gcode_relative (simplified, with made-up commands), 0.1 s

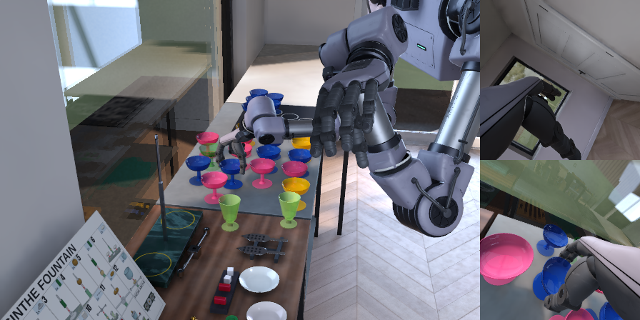R 435 -337 65, 0 0 -100, 64 -77 0, 67, tips 15 6 124, 24 87 125, 5 88 125, -11 40 66, -27 38 59. L 387 465 476, 10 57 -81, -68 -56 -48, 96, tips 15 12 123, 26 -105 124, 5 -106 125, -16 -106 122, -40 -102 103. Base. Camera 607 1043 762, -13 -89 -44, -99 15 -1

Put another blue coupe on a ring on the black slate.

T1 G91 G1 X0.5 Y-0.1 Z0.9 A0.0 B0.0 C0.0 S49.4
T1 M100 (thumb) 0.1 3.1 -0.9
T1 M100 (index) -0.5 -1.9 -0.2
T1 M100 (middle) 0.0 -2.1 -0.5
